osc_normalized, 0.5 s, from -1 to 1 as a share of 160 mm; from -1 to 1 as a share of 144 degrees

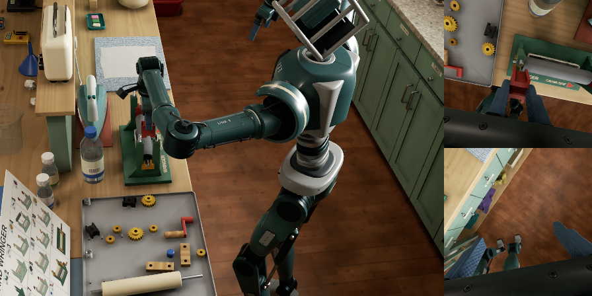R 356 -289 1193, 26 1 -96, 0 -100 -1, 110. L 427 316 1108, 0 0 -100, 65 -76 0, 26. Base. Camera -415 1521 2286, 33 -68 -65, -86 -50 9

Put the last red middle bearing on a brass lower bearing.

[0.000, 0.000, 0.000, 0.000, 0.000, 0.000, -1.00, 0.005, 0.002, -0.255, -0.002, 0.000, 0.000, 0.67, 0.000, 0.000, 0.000]
